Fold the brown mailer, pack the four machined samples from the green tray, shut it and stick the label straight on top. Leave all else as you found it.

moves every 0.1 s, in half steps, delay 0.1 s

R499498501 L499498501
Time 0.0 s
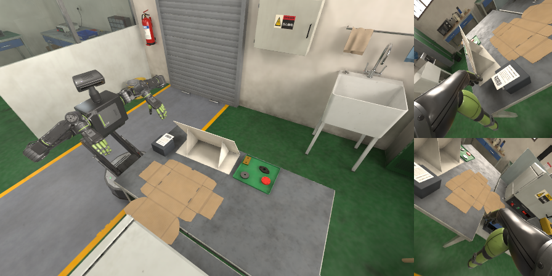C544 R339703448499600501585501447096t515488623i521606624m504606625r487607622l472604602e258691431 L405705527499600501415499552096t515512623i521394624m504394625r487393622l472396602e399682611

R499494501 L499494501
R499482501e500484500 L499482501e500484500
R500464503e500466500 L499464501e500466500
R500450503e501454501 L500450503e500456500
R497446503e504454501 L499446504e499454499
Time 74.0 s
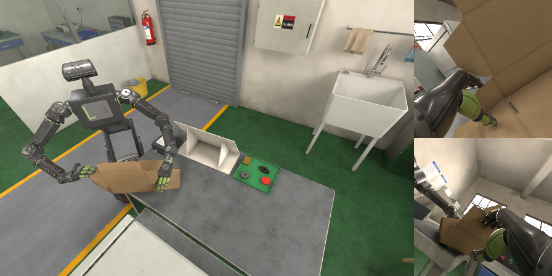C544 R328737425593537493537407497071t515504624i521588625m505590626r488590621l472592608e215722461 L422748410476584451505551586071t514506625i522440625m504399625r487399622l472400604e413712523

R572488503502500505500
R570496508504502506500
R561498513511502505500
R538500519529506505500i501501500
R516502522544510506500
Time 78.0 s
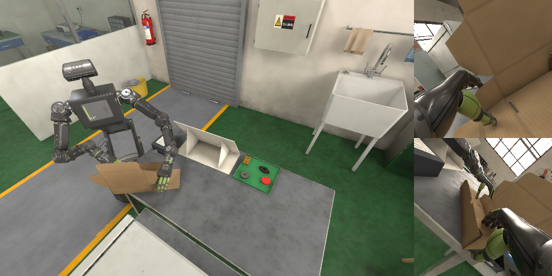C544 R351744436523594476587469462070t515504624i521589625m505589625r488590621l472592608e253738465 L422748410476584451505551586070t514505625i522440625m504399625r487399622l472400604e413712523

R515506474484548510500
R508506479490532506500
R503504490496514503500m499498500
hold
hold
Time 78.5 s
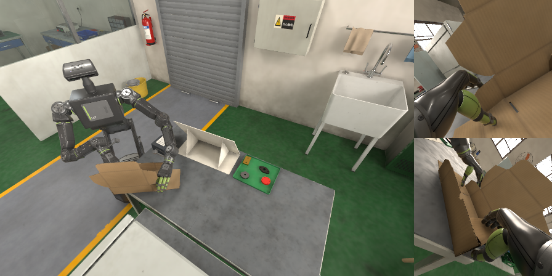C544 R353744432509592462576469442070t515504624i521589625m504589625r488590621l472592608e261739467 L422748410476584451505552586070t515505625i522440625m504399625r487399622l472400604e413712523

R499502493502484492500t500506500i500494500m499499500r500494500l500495501
R499502488503468486500t500512500i500488500r500488500l500488501
R496504487505462482500t500512500i500488500m501500500r500488500l500488500
R495504488506462483500t501500500i501500500m501500500r500496500l500497500
R496504489508462488500t501505500i501500500m500498500r500501500l500503500
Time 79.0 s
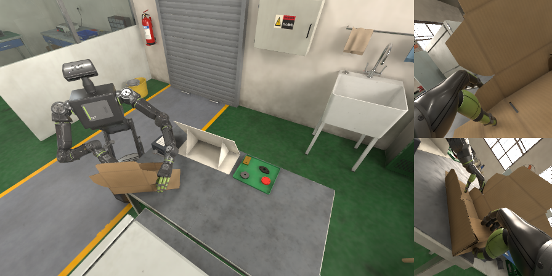C544 R353744431523591467582464457059t514511624i521582625m504588625r487580621l473580609e253739466 L422748410476584451505551586070t514505625i522440625m504399625r487399622l472400604e413712523

R499506488511460492500i500501500
R498506486512460495500t500506500i500496500m500496500r500499500l500499500
R497506483512460495500t500505500i500495500m500496500l500497500
R497506483513460496500i500494500m500496500l500497500
R496506485513464497500t500504500i500493500m500496500r500498500l500497500
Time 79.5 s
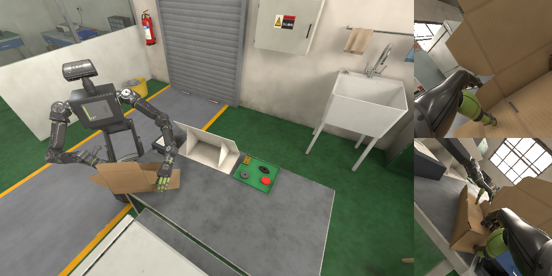C544 R353745429538591486590460485053t516516625i521582626m504585625r487580621l472581610e244731459 L422748410476584451505551586070t514505625i522440625m504399625r487399622l472400604e413712523

R496506489508478497500t499504499i500493499l500497500
R496506496504492500500t500505499m500497499r500499500
R495508497502498505500t500505499i500494499m500497499r500499500l500497500
R496508498501500507500i500494500m500496500
R499514497501500512500
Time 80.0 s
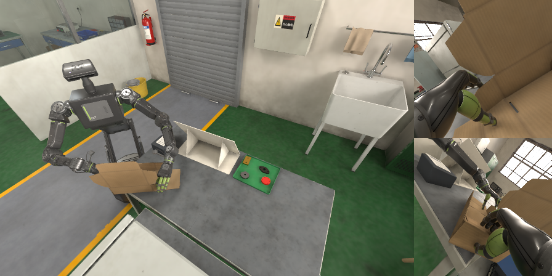C544 R352746427540592499592460498043t516522624i521579625m504581625r487579621l472576609e244727456 L422748410476584451505551586070t515505625i522440625m504399625r487399622l472400604e413712523

R502520496501502516500t500502500i499494500l500499500
R504524496500502518500l500499500
R504528496500502518500
R505528494502502519500t500503500i500495500m500497500l500497500
R506526496502502519500t500505499i500494499r500499500
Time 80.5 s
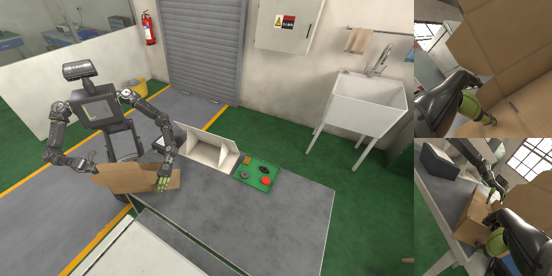C544 R351750426529596499596471497038t516524624i521576625m504578625r488578621l472575609e247724454 L422748410476584451505551586070t514505625i522440625m504399625r487399622l472400604e413712523

R504516497t500506499i500494499m500496499l500500499
Rt500508498i500494499m500496499l500500499
Rt500509499r500499500l500499500
Rt500509498i500495499
Rt500510498i500494499m500498500r500498500
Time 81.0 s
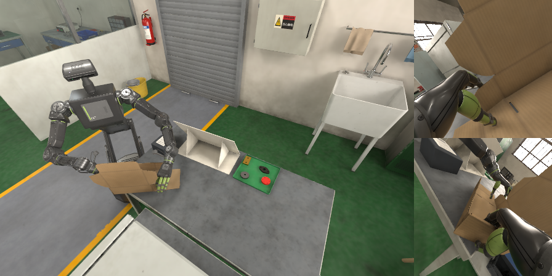C544 R351753426521598499598479496030t516527623i521570625m504573624r488577621l472573609e250723454 L422748410476584451505551586070t514505625i522440625m504399625r487399622l472400604e413712523

Rt500511498i500494499m500497500l500499500
Rt500512497i500494499m500497500r500498500
R503504499501500503500t500514496i500493499m500497499r500498500l500499500
R503504499500500504500t501515496m500497500r500498500
R500504500499500506500t501515496i500492498r500498500l500499500
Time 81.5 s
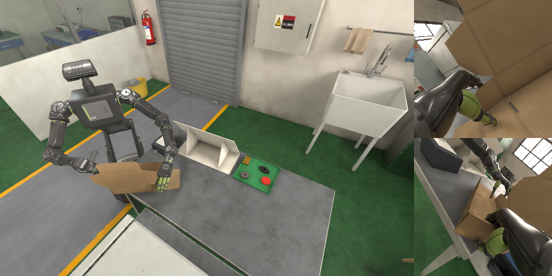C544 R351753426520598499598480496025t516529623i521568625m504571624r488575621l473572609e250723454 L422748410476584451505551586070t514505625i522440625m504399625r487399622l472400604e413712523

R498506499499500506500t501516495i499491498m500496499r500498500
R498506499501500507500t501517495i499489498m500494499r500497500
R496508500t501517494i499488497m500494498l500498500
R494508499501500507500t501518494i500487497m501493498
R494508499501502507500t501519494i500486497r500497499
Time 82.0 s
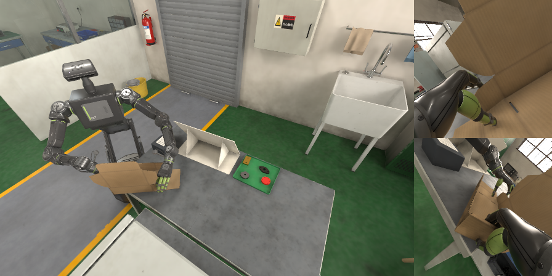C544 R350753426516599499599484496024t516531623i521569625m504571625r488573622l472572609e251721453 L422748410476584451505551586070t515505625i522440625m504399625r487399622l472400604e413712523

R494510499502502505500t501519493i500485496m501492498r500496499l501498500
Rt502520493m500492498
Rt502521492i499484496
Rt502522491i499484495
Rt502523491i499483495m500491497
hold
Rt503525490i500482495
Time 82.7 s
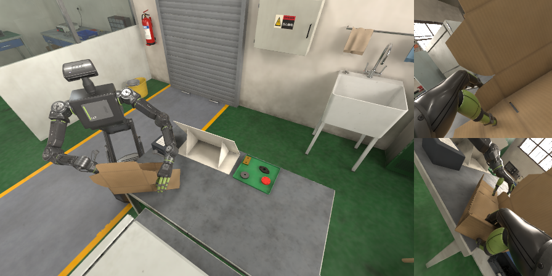C544 R350753426514599499599486496022t516533623i520568625m504571625r487572621l473571609e251721453 L422748410476584451505551586070t515505625i522440625m504399625r487399622l472400604e413712523

hold
Rt503526488i500481494m501490497r501496499
R489508499501500498500
R487506498502500496500
R485504499501502494500
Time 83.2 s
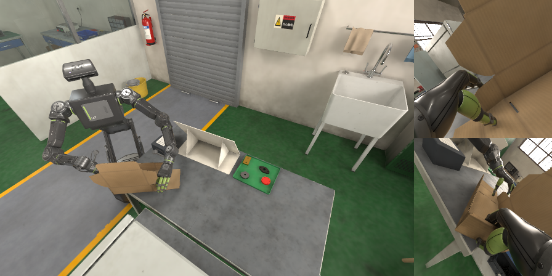C544 R350753426515599499599485497021t516534623i521568625m504571625r488572621l473571609e251721453 L422748410476584451505551586070t515505625i522440625m504399625r487399622l472400604e413712523

R483502498501502494500t502524490m500489497
hold
hold
Rt501521491i499479494m500488497r500495499l500496500
hold
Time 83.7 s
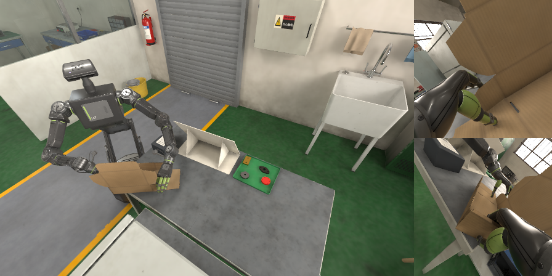C544 R348753426519598499598481497014t517538622i521566625m504568624r488571621l473572609e248723454 L422748410476584451505551586070t516505625i522440625m504399625r487399622l472400604e413712523

hold
Ri499482494l500496499
Rt502521490i499483494r500497500
Rl500496499
R493502496500502500500t502523490i499482494m501490497r500497500
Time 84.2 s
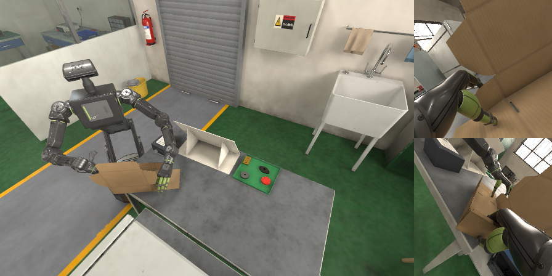C544 R348753426519598499598481497011t517538622i521563625m504565624r488568621l473569609e248723454 L422748410476584451505551586070t516505625i522440625m504399625r487399622l472400604e413712523

hold
Ri500482494r500496499
Rt501523489m500491497
hold
R495500497502502501500
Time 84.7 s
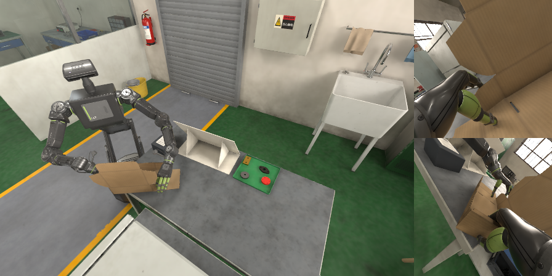C544 R348753426519598499598481497006t517540622i521560624m504562624r488565621l473568608e248723454 L422748410476584451505551586070t516505625i522440625m504399625r487399622l472400604e413712523

hold
R493498496502502501500
R492498498501502503500
hold
R495496497t501522490i499483494m501491497r500498500l500497500
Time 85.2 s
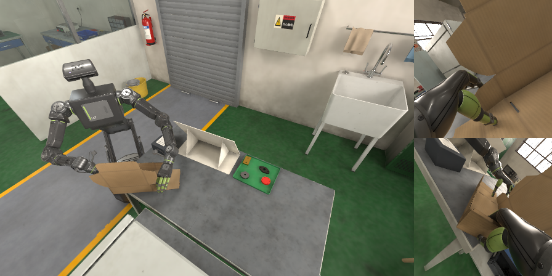C544 R348753426517599499599483497004t516541622i521559625m504562624r488565620l473568608e248722453 L422748409476584451505551586070t516505625i522440625m504399625r487399622l472400604e413712523

hold
hold
Rt501523489i498482493m500490496r500497499l501496500
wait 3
Rt501517493i500487495m501493497l501498500
R494496495497504496500t500505498i500496499m500498499r500499500l500499500
R496496494486506497500t500499500i500501500m500501500r500501500l500501500
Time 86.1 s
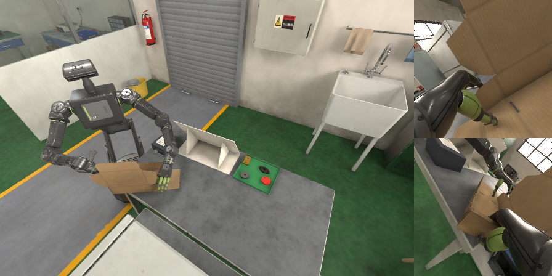C544 R348753426517599499599483497005t516540623i520559625m504561625r487564621l472567609e248722453 L422748409476584451505551586070t516505625i522440625m504399625r487399622l472400604e413712523

R497496492472508497500
R499496493466508496500e479500501
R501496494464506495500i500499500
R504496493464506495500t500501500m500498500l500498500
R505498494463506497500t500502500i500498500r500498500
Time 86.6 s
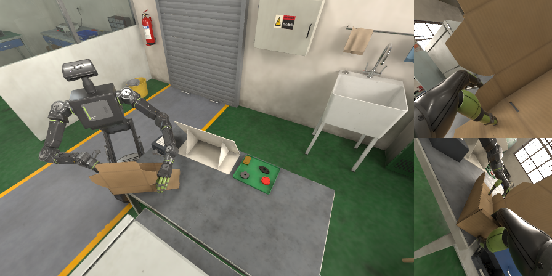C544 R348753424517595473598481498008t516539623i520561626m503563625r487566621l472569609e244722453 L422748409476584451505551586070t516505625i522440625m504399625r487399622l472400604e413712523

R505498494465506498500t500503499m500498499l500497500
R505498494466506496500
R505502494472506497500t499505498i500500499r500499499
R505508494479504498500t499506498i500501500l500497499
R504512496t499507498i500501500r500499499
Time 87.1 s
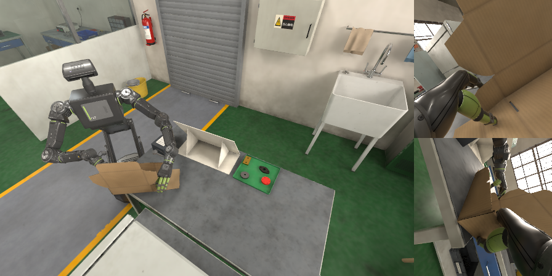C544 R348753422516583447598480499009t516536623i520559625m503561624r487565621l473568609e244727456 L422748409476584451505552586070t516505625i522440625m504399625r487399622l472400604e413712523

R504516497t498500500i501501500m501501501r500501501l500498500
R504518497t499503499i501498499l500500501
R504524497t500506498i501496499m500499500
R503530499r500499500l500499500
R501534498t501508498i500497499
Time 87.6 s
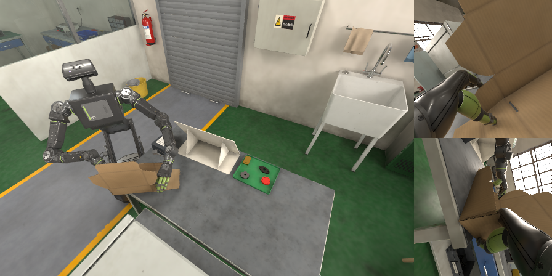C544 R349754422517581444598479499010t514535624i521557624m504562625r487566622l473568610e244729458 L422748410476584451505552585069t515504625i522440625m504399625r487399622l472400604e413712523

Rt502508498
R500532496r500499500l500499500
hold
hold
Rr500499500
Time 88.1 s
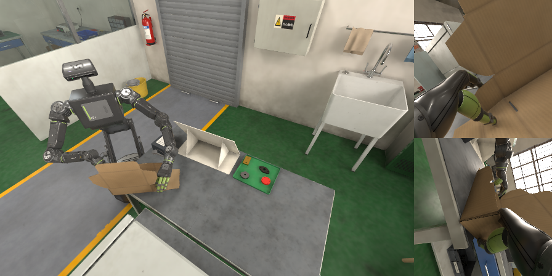C544 R349755422517582445598479498009t513535623i521555624m504561624r487564621l473566609e244729458 L422748410476583450505552585069t515504625i522440625m504399625r487399622l472400604e413713523

R503502495500500500500
hold
Rr500499500
R503506499
hold
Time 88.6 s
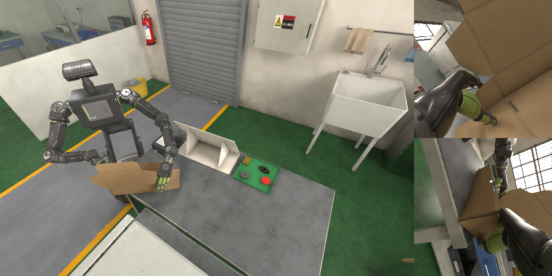C544 R349754422516582445598479498009t514535624i521556624m504561624r487563622l473567609e244729458 L422748410476584451505552585069t515504625i522440625m504399625r487399622l472400604e413712523

R502502496500500500500
Rr500499500
hold
Rt501507498
Rt501506499 Lt500496499i499500500m500506500r500506500l500505502
Rt500502500 Lt500490499m500512500r500512500l501510504
Rt500499500i500501500m500501500r500501500l500501500 Lm500511500r500511500
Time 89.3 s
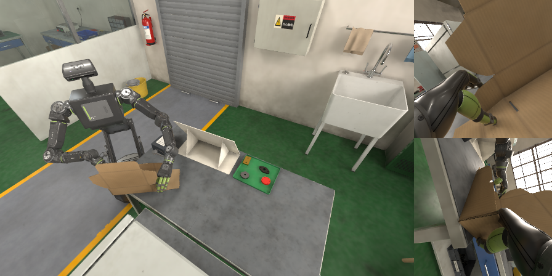C544 R349754422516582445598480498009t514534624i521556624m504561624r487563622l473567609e244729458 L422748410476584451505551586065t517502624i522439626m504405625r487405622l472405607e413712523

R501502498t500497500i500504500m500504500r500504500l500504500 Lt499497501i499504499m500497500r500519500l500516503
R501502498t500496499i500506500m500505500r500506500l500506500 Lt498499502i499506498m500494500r500517500l500516501
Rm500503500r500504500l500502500 Lt498504502i500505499m500494500
Lt498500500i500508500m500504500r500511500l500510500
Rt501498500i500503501m500501500 Lt498502499i500506500m500504500l500507500
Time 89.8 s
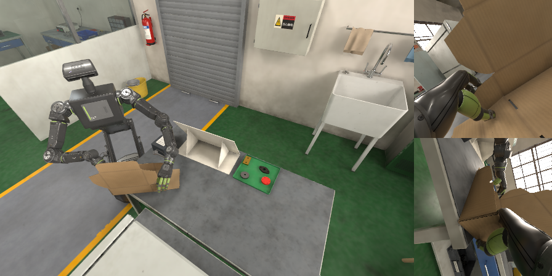C544 R349754422516582445598479498019t514530623i521561624m504565624r487568622l473571609e244729458 L422749410476584451505552585053t517493626i521444625m504404626r487427622l472425609e413713523

Rt501498501i500504502m500501501r500499500 Lt498503499i500504500
Rt501498501i500504501l499499500 Lt498504499
Rt500498501m500501501 Lt498505500
hold
Ri500501500 L494520499498502499500t498506500
hold
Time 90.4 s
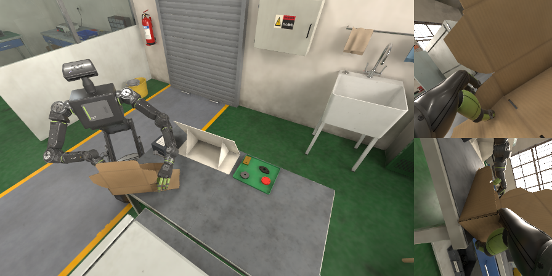C544 R349754422516582445598479498025t515527625i521566625m504567626r487567622l472569609e244729458 L422750410476583450505552585049t517492625i521447626m504407625r487432622l473430609e413713523

L494516499
L496498498m500499500
L500476500
R498500499500500500500 L510460516499492497500t498505499
L511454537503484495500t499498499i500487502m500506500r500486500l500489501
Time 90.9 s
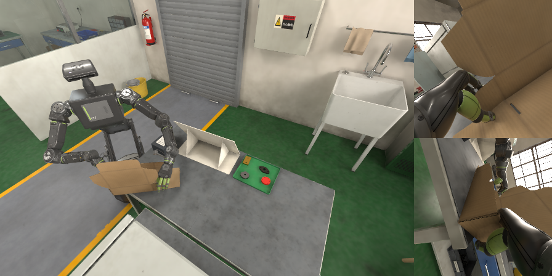C544 R350755421516582445598479498025t515527625i521566625m504567626r487567622l472569609e244729458 L423746410478584451504551586055t515497625i521448625m504407625r487432622l473430609e415711526

L486458551509486496500i502462500m500505500r500485501l500482500
R496498503 L452462550517492497500i501463499r500487500
R495496497496498498500 L424466540524496501500i499475497r500490499e528412525
R495492493496496498500 L410466533528496503500i498488496l501498500e515420510
R496482496502494501500 L410468528528490503500e504452496
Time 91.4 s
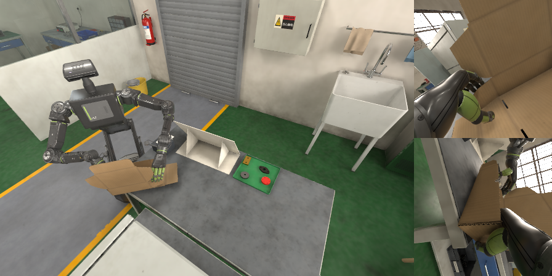C544 R349755421517581444598479499027t515525625i521566625m504567626r487567622l472569609e244729458 L414737421484591461498539592070t515494624i520407625m504411626r487414622l472412609e424696537

R499472497509494504500t500502499 L414466524528484503500i501500499l500499500e498474490
R502474501519492512500 L420460529523484503500i502505501l500498499
R502484505528488516500t500503499 L427456542517488502500i502506502
R499490511533486519500t500501500 L434456561509498500500i501506502
R499492511535486520500t500500501 L435456575503506499500i501505502l499497499
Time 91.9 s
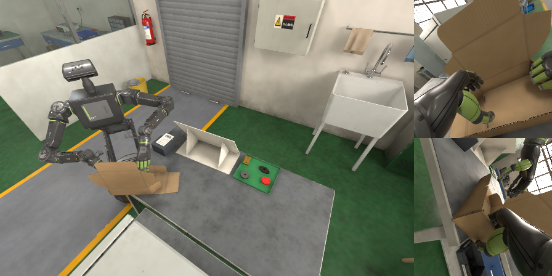C544 R349751421513590459599487504024t515527624i521566625m504567626r487567622l472569609e245721453 L394728431486596477486521597069t515494624i521408624m504411625r487411621l474413610e425686536

R499492511534486517500 L438456583500508500500
R500492509534486517500t500499500 L438458583499510502500
R500494509536486518500 L455470558e504486531
R500496509536486518500 L478486525502504501500
R499496506525490513500
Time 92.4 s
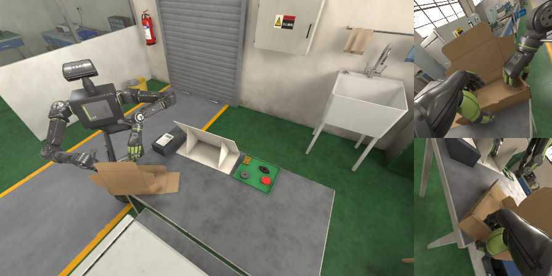C544 R349750425500600492599501515025t515527624i521567625m504567626r487567622l472569609e255712449 L380718449485596477492522597067t515494624i521412625m504411625r487411621l473412609e427683548

R498496504
hold
hold
hold
hold
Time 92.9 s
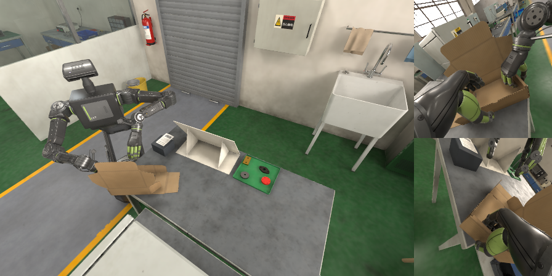C544 R349749426497600499598503518025t515527624i521567625m504567626r487567622l472569609e260710449 L380718449484596478492521598067t515494624i521412625m504411625r487411621l473412609e427682548

R497498501
R494496504
R493496505 L498498499
hold
L497498501
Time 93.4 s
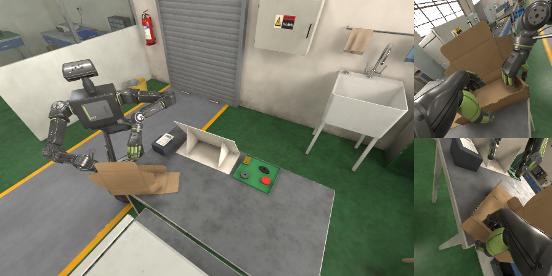C544 R348749426497600499598503518025t515527624i521567625m504567626r487567622l472569609e259710449 L380718449484596478492521598067t515494624i521412625m504411625r487411621l473412609e427682548

hold
Rt500501500m500498499r500498500l500498500
Rt500505500i500496500m500494499r500495500l500495500
Rm500495500r500495500l500494500
Rt500504500m500496500r500495500l500494500
Rt500504500i500496500m500496500r500494500l500494500
Rt500504500m500495500r500495500l500494500
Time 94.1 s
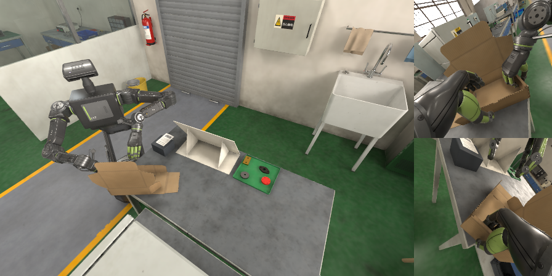C544 R348749426497600499598503518014t515532624i521562625m504560625r487560622l472562610e259710449 L380718449484596478492521598067t515494624i521412625m504411625r487411621l473412609e427682548

Rt500504500i500496500m500495500r500494500l500494500
Rt500504500i500496500m500495500r500494500l500494500
Rt500504500i500496500m500495500r500494500l500495500
Rt501507498i500497499m501498499r500498500l500499500
Rt502521492i499491496m501496497
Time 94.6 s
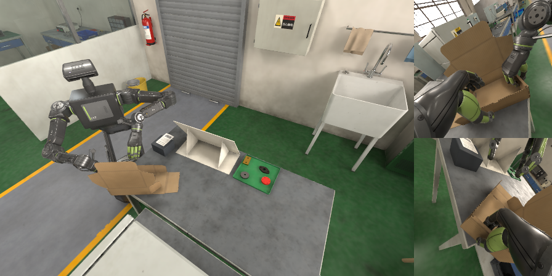C544 R348749426497600499598503518007t515535625i521558626m503555626r487552622l472554610e259710449 L380718449484596478492521598067t515494624i521412625m504411625r487411621l473412609e427682548

Rt504532484i499486493m501493495
Rt504532484i499484493m500491495r501498499
Ri499482492m500489495r501493497l500499500
hold
Ri500482493
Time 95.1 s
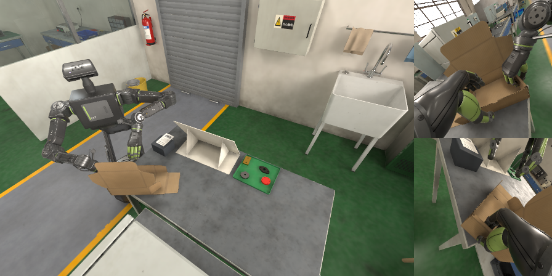C544 R348749426497600499598503519003t515539624i518558625m503555625r487552622l472554610e259710449 L380718449484596478492521598067t515494624i521412625m504411625r487411621l473412609e427682548

Rr501496498
Rt503530485m502491496r501500500
Rt502530485i501480492
Rr500499499
hold
Rt501530485r500497499
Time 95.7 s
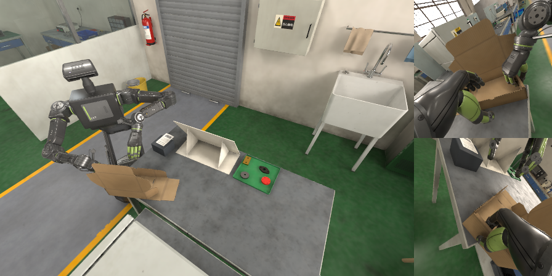C544 R348749426497600499598503518003t516539624i517558625m504555625r487550621l472554610e259710449 L380718449484596478492521598067t515494624i521412625m504411625r487411621l473412609e427682548

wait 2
Rr500501500
B500499501
B500499502
R496498500500502500500t501530485r501497499 B500498503
R496498500 B500498503
R496498500500502500500 B500497504
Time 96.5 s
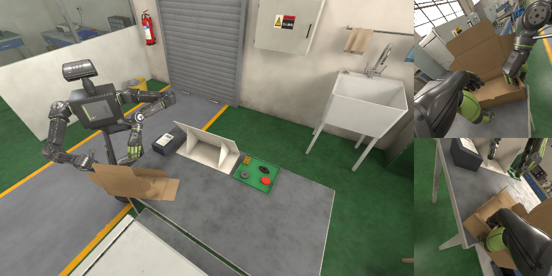C544 R348749426497600499598503518003t516539624i517558625m504555625r488551621l472554610e259711449 L380718449484596478492521597067t515494624i521412625m504411625r487411621l473412609e427682548

R496498500 B500496505
R496496500500502500500 B500496506
R494496499500504500500 B500495506
R496498500t500530485i502480491r500499499 B500495507
R493498501500504500500 B500494508
